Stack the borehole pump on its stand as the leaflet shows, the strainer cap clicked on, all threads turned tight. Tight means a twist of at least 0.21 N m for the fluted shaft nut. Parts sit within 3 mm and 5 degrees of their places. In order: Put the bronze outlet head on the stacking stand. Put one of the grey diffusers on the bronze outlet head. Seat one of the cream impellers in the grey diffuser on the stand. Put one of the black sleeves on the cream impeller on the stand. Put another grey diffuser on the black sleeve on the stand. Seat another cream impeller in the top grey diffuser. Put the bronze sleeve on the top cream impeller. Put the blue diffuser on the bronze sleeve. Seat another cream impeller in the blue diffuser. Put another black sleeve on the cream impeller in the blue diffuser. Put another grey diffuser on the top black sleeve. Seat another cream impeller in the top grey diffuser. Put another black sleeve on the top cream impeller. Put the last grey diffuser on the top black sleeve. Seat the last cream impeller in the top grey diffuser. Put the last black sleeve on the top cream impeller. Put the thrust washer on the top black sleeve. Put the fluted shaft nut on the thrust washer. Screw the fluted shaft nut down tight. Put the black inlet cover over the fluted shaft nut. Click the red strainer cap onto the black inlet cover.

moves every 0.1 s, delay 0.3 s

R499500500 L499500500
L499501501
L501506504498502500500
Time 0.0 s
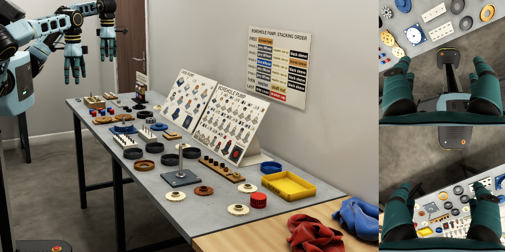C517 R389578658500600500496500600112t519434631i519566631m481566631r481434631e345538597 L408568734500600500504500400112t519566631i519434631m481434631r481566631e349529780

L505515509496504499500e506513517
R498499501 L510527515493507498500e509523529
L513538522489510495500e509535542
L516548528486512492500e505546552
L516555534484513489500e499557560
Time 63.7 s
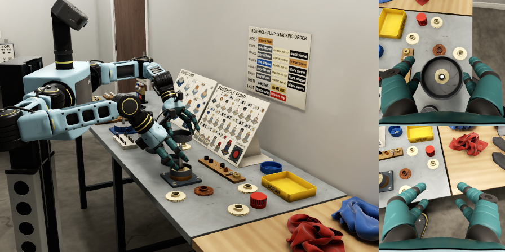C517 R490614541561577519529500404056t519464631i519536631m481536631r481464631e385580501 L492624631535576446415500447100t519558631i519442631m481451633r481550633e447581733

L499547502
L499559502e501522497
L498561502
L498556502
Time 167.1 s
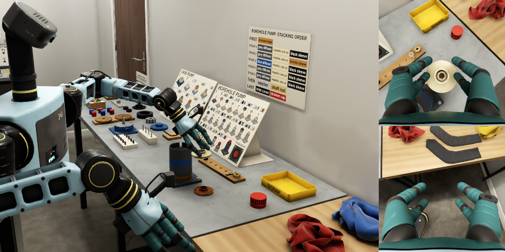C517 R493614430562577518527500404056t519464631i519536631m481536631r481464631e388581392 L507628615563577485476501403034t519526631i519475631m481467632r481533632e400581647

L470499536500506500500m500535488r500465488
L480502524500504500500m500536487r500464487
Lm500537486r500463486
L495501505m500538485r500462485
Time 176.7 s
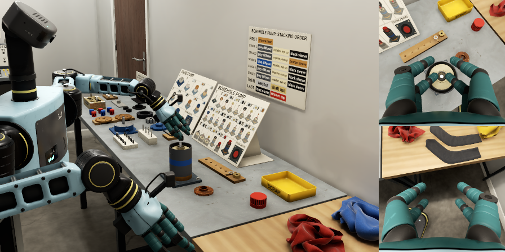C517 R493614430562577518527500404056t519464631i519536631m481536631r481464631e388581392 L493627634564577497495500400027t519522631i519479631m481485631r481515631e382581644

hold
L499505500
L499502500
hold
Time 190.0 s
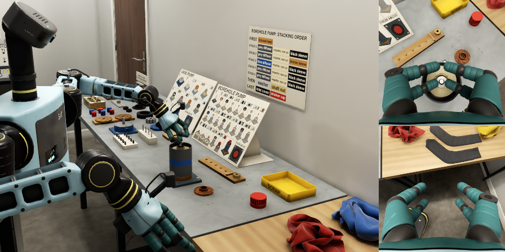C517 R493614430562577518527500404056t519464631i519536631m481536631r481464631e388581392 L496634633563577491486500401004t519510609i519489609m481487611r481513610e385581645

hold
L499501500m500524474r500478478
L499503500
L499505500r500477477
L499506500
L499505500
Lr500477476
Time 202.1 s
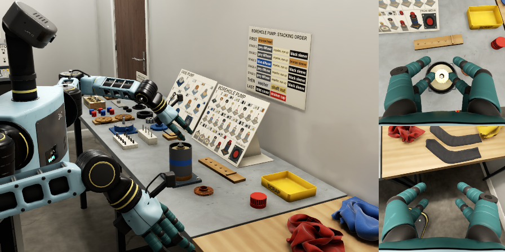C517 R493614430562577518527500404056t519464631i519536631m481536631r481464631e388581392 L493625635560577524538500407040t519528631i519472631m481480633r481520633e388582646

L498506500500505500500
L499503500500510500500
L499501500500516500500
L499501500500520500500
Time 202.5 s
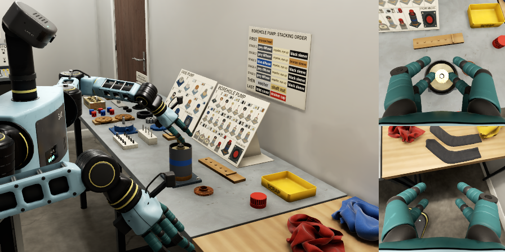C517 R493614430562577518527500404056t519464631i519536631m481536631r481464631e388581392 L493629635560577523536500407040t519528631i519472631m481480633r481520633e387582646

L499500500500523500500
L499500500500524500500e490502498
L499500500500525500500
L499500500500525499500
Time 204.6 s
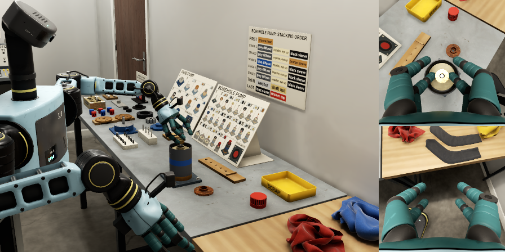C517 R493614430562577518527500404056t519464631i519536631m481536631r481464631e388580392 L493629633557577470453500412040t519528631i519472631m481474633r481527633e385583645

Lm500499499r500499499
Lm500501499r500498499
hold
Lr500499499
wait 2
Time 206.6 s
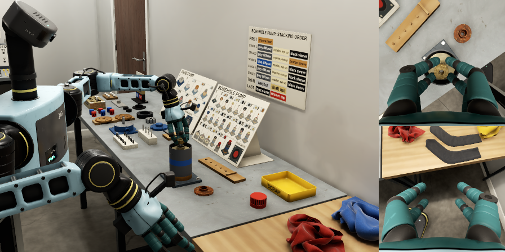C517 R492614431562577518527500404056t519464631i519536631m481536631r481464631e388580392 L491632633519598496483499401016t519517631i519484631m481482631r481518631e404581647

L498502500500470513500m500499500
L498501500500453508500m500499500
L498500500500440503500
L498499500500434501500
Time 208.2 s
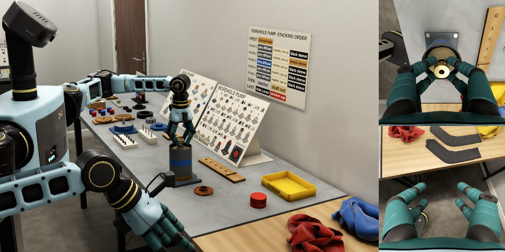C517 R493614430562577518527500404056t519464631i519536631m481536631r481464631e388580392 L491634634500600500580500560018t519517631i519483631m481482631r481517631e415582646

L499500500499429500500
L499500500499429500500
L499500500500429500500
L499499500500430500500
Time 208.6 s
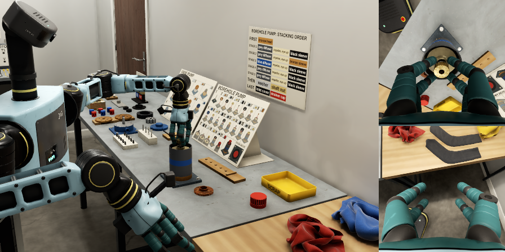C517 R493614430562577518527500404056t519464631i519536631m481536631r481464631e388580392 L491634634500600500515500599018t519517631i519483631m481482631r481517631e415582646

L499499500500430500500
L499499500500433500500
L499499500500451500500
L499500500500471500500
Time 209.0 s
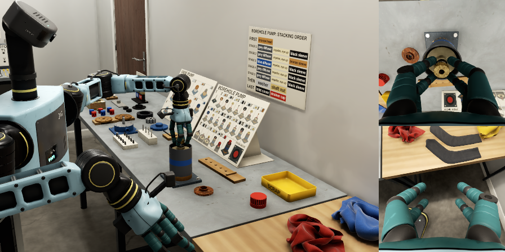C517 R493614430562577518527500404056t519464631i519536631m481536631r481464631e388580392 L491634634500600500434500575018t519517631i519483631m481482631r481517631e415582646

hold
hold
hold
hold
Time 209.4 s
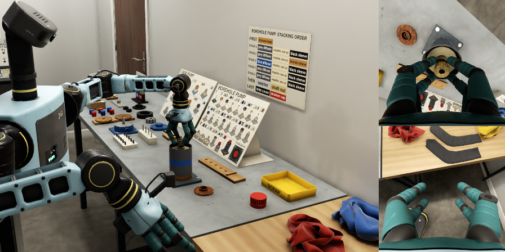C517 R493614430562577518527500404056t519464631i519536631m481536631r481464631e388580392 L491634634500600500413500549018t519517631i519483631m481482631r481517631e415583646

Lt500495500i500505500m500505500r500494500
L499499499500501500500
Lt500494500i500505500r500494500
L499499500500502500500t500494500i500505500m500505500r500494500
L499499500500503500500t500497500i500505500m500505500r500494500
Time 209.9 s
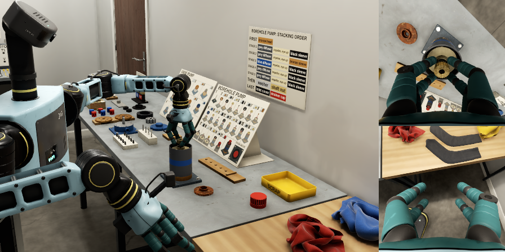C517 R493614430562577518527500404056t519464631i519536631m481536631r481464631e388580392 L491634634500600500413500549014t519515631i519484631m481484631r481515632e415583646

L499499500500506500500t500500499i500503500m500505500r500494499
L499500500500517500500t500497499i500502499m500501500r500497499
L499500500500530500500t500487494i500518491m500516492r500482491
L499499500500546500500t500479489i500529482m500527483r500471481
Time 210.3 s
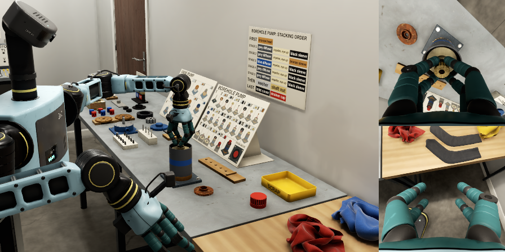C517 R493614430562577518527500404056t519464631i519536631m481536631r481464631e388580392 L491634634500600500414500551006t519511632i519489632m481489631r481509632e415583646

L499499500500558499500t500480489i500529481m500527482r500471480
L499498500500566499500t499481489i500529481m500527482r500472480
L499498500500570500500t499482489i500531478m500530479r500469477
L499498500500571500500t498480487i500534474m500533475r500466473
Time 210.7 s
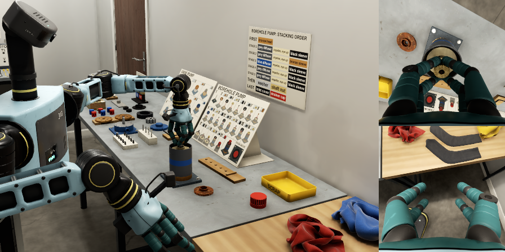C517 R493614430562577518527500404056t519464631i519536631m481536631r481464631e388580392 L491634634499600500436500577000t520505629i519493630m481494629r481505630e415583646

L499498500500571500500t498479486i500536472m500534473r500465471
L499498500500572500500
L499498500500572500500
L499498500500572499500
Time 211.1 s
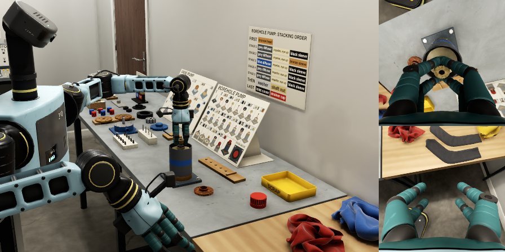C517 R493614430562577518527500404056t519464631i519536631m481536631r481464631e388580392 L491634634500600500506500600000t520503628i519493630m481494629r481504630e415583646

L499497500500572499500
L499497500500572499500
L499497500500572500500
L499497500501571500500
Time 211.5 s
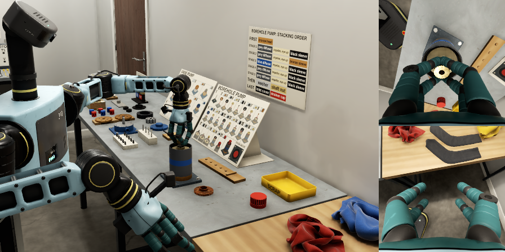C517 R493614430562577518527500404056t519464631i519536631m481536631r481464631e388580392 L491634634500600500575500566000t520503628i519493630m481494629r481504630e415583646

L499497501500571499500
L499497501500571499500
L499497501500572499500
L499497501500572499500t499479486
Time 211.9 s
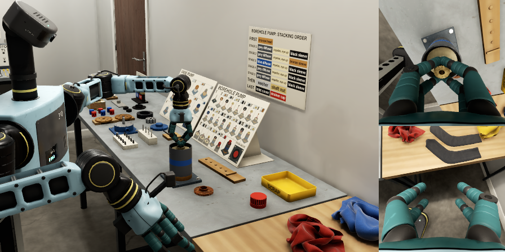C517 R493614430562577518527500404056t519464631i519536631m481536631r481464631e388580392 L491634634499600500600501494000t520503628i519493630m481494629r481504630e415583646

L499497500500572499500
L500497500500572499500
L500497500500572499500
L500497500500572499500
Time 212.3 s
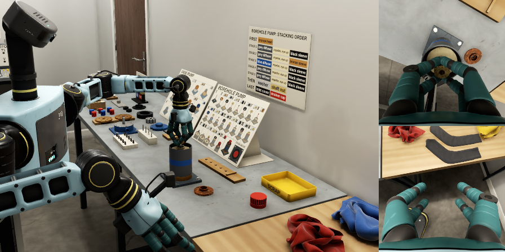C517 R493614430562577518527500404056t519464631i519536631m481536631r481464631e388580392 L491634634500600500566500425000t520503628i519493630m481494629r481505630e415583646

L500497500500571500500t499502503i500501501m500500502r500500501
L500497500500571500500t499501503
L499497500500572499500i500502501m500501502r500499501
L499499500500572499500t498499499i500506498m500505498r500494497
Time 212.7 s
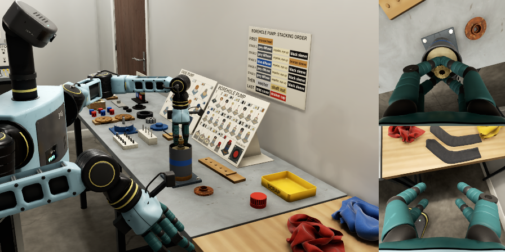C517 R493614431562577518527500404056t519464631i519536631m481536631r481464631e388580392 L491634634500600499494499400000t520503628i519493630m481494629r481505630e415583646

L499499499500572499500t498487493i500523488m500522488r500476487
L499499499501572500500t498478485i500536474m500534474r500463473
L499499499501568500500t498474482i500540468m500538468r500459467
L499498499500550500500
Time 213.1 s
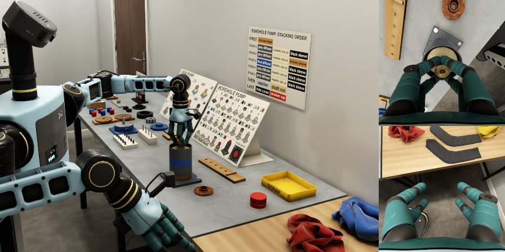C517 R493614430562577518527500404056t519464631i519536631m481536631r481464631e388580392 L491634634500600500425500434000t520504630i519491632m481494631r481507632e415583646

L499498500500529500500m500537469
hold
hold
hold
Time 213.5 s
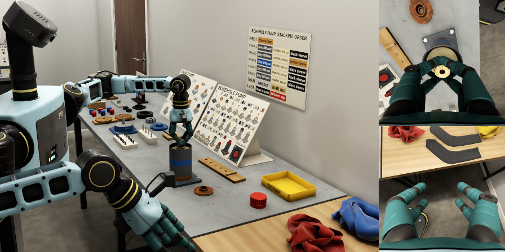C517 R493614431562577518527500404056t519464631i519536631m481536631r481464631e388580392 L491634634500600500400500494000t520502629i519493631m481495630r481505631e415583646

hold
Lt499477484i500539469m500536470r500461468
L499498500500498500500t499485490i500530479m500527480r500471479
L498498500500494500500t499502499i500509494m500506495r500492494
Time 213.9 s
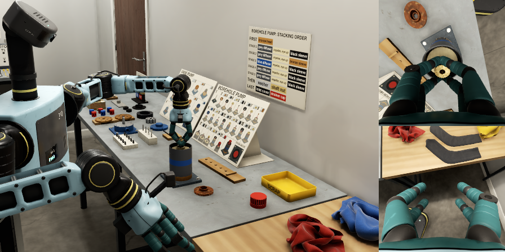C517 R493614430562577518527500404056t519464631i519536631m481536631r481464631e388580392 L491634634500600500400500501000t520502629i519493631m481495630r481505631e415583646

L498498500500485500500t499514501i500492499m500489500r500510499
L498498500500467500500t499514502i500489500m500488501r500512500
L498498500500449500500t499513503i500488501m500487502r500513501
L498499499500436500500t499508502m500492501r500511501
L499500499500430500500t499502500i500498500m500497500r500503500
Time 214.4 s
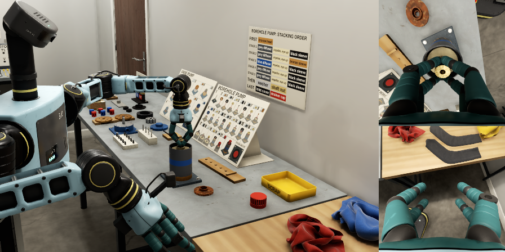C517 R493614430562577518527500404056t519464631i519536631m481536631r481464631e388580392 L491634634500600500401500486008t520512630i519488630m481489630r481511630e415583646

L500500499500427500500
L499499500500426500500r500498500
L499499500500426500500i500501500r500498500
L498499500500426500500
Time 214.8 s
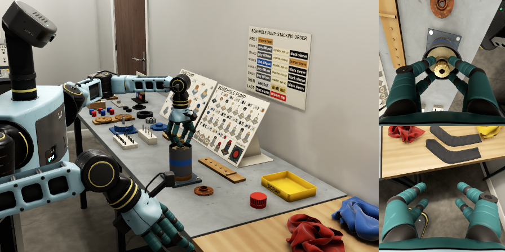C517 R493614430562577518527500404056t519464631i519536631m481536631r481464631e388580392 L491634634500600500435500424021t519518631i519481631m481482631r481519631e415583646

L499499500500425500500
L499499500500425500500
L499499500500425500500
L499500500500426500500
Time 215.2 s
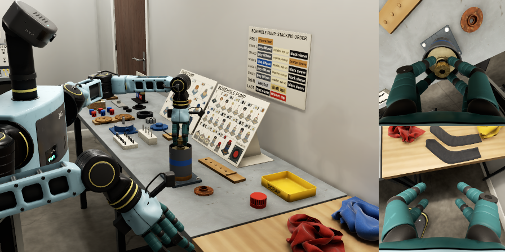C517 R493614430562577518527500404056t519464631i519536631m481536631r481464631e388580392 L491634634499600500521500402019t519518631i519482631m481482631r481518631e415583646

L499500500500426500500
L499500499500426500500
L499499499500425500500
L499499499500425500500
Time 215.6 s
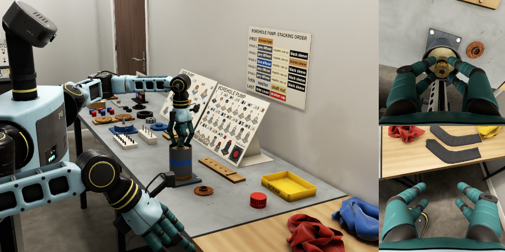C517 R493614430562577518527500404056t519464631i519536631m481536631r481464631e388580392 L491634634500600499580500440019t519518631i519482631m481482631r481518631e415583646

L499499500500425500500
L499499500500426500500
L499500500500426500500
L499500500500426501500
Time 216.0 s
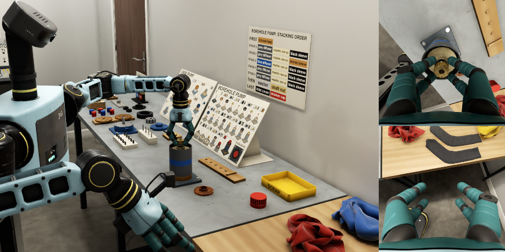C517 R493614430562577518527500404056t519464631i519536631m481536631r481464631e388580392 L491634634500600500599500517019t519518631i519482631m481482631r481518631e415583646

L499500500500425501500
L499499500500425500500
L499499500500425500500
L499499500500426500500
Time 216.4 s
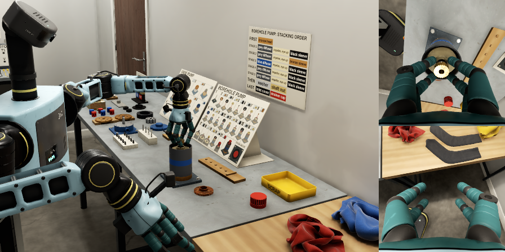C517 R493614430562577518527500404056t519464631i519536631m481536631r481464631e388580392 L491634634500600500547500589019t519518631i519482631m481482631r481518631e415583646

L499499500500426500500
L499500500500426500500
L499500500500426500500
L499499500499429500500
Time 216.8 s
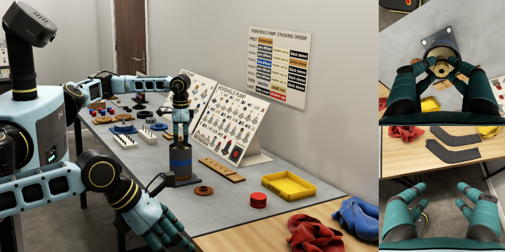C517 R493614430562577518527500404056t519464631i519536631m481536631r481464631e388580392 L491634634500600500477500597019t519518631i519482631m481482631r481518631e415583646

L499499500499448500500
L499499499500470500500
L498499499500487500500
hold
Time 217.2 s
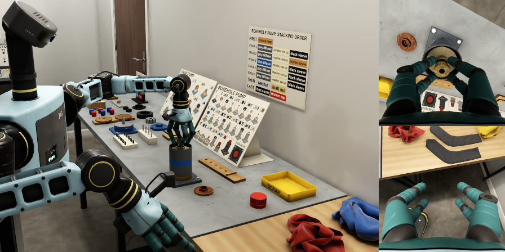C517 R493614430562577518527500404056t519464631i519536631m481536631r481464631e388580392 L491634634500600500417500556019t519518631i519482631m481482631r481518631e415584646

L499500500
hold
Lt500496500i500505500m500505500r500495500
hold
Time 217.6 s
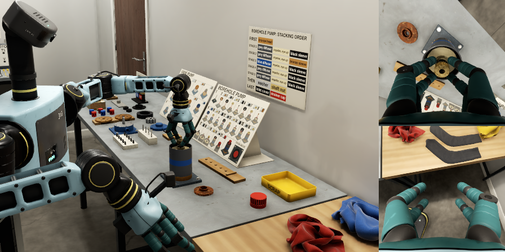C517 R493614430562577518527500404056t519464631i519536631m481536631r481464631e388580392 L491634634500600500411500546019t519518631i519482631m481482631r481518631e415583646

Lt500496500r500495500
L499499500500501500500t500496500i500505500m500505500r500495500
Lt500496500i500505500m500505500r500495500
L499499500500503500500t500495500r500495500
L499499500500506499500t500501500i500499500m500505500r500495500
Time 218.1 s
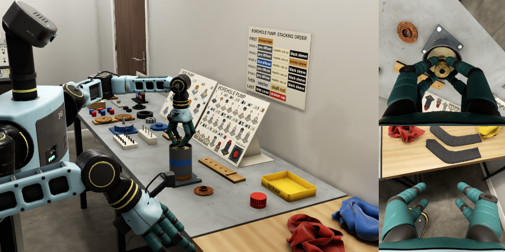C517 R493614430562577518527500404056t519464631i519536631m481536631r481464631e388580392 L491634634500600500411500546011t519514631i519487631m481487631r481513631e415584646

L499499500500517499500m500505500r500495500
L499500500500530500500m500505500r500495500
L499500500500546500500t500492498i500511496m500509496r500490496
L498500499500559500500t500481492i500527486m500523486r500476485
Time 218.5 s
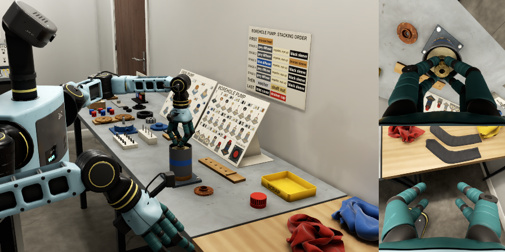C517 R493614430562577518527500404056t519464631i519536631m481536631r481464631e388580392 L491634634500600500413500550008t519512631i519488632m481491631r481509632e415583646

L498499499500567500500t500473485i500539474m500534473r500465472
L498499500500570500500t499474483i500539470m500536470r500462468
L499498500500571499500t499478485i500536472
L499498500500572499500r500463469
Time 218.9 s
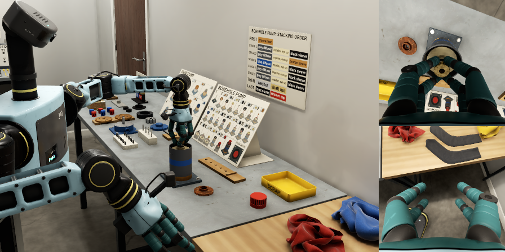C517 R493614430562577518527500404056t519464631i519536631m481536631r481464631e388580392 L491634634500600499448500585000t519507629i519492630m481495630r481506631e415584646

L499498500501572499500t498480487
L499498501501572500500
L499498501501572500500
L499498501500572500500
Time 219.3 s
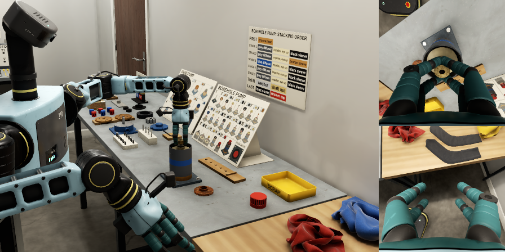C517 R493614430562577518527500404056t519464631i519536631m481536631r481464631e388580392 L491634634500600499523501597000t520504628i519494630m481495630r481505631e415583646

L499498501500572500500
L499498501500572499500t499502503i500502501m500501501r500499500
L499498501500572499500
L500498501500572499500t499501503m500501501
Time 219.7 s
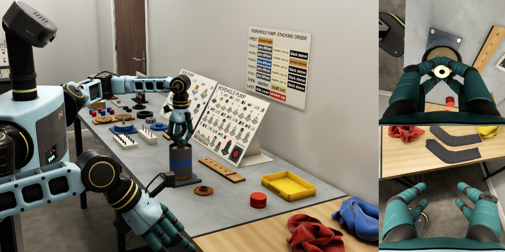C517 R493614430562577518527500404056t519464631i519536631m481536631r481464631e388580392 L491634634500600500585501553000t520504628i519494630m481495630r481505631e415584646

L500499501500572500500t499496498i500511495m500511495r500488494
L500499501500572500500t499485491i500527484m500527483r500471483
L500499500500572499500t498476483i500539470m500538469r500460469
L500499500500572499500t498476483i500540468m500539467r500459466
